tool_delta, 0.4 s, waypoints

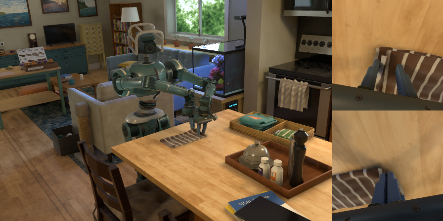R 133 809 1954, 7 97 -25, 85 7 52, 3. L 177 816 1876, -13 99 10, -82 -5 -56, 33. Base. Camera 843, -2 33 94, 100 5 0

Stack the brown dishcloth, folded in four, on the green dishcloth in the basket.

R500500500500500500497 L500484502500500500500 B500500500
